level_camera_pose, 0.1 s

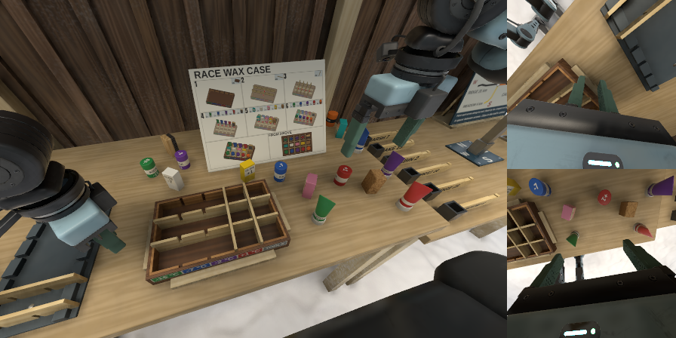R 231 211 279, 0 100 0, 96 0 27, 110. L -261 330 146, 1 100 0, -81 1 59, 25. Base. Head -16 45. Camera 427, 0 71 71, 100 0 0
R558553320500600500596500527110 L435583286501600500419501559025 B500500500 E500500

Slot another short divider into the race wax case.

L420583280500600499437500578025
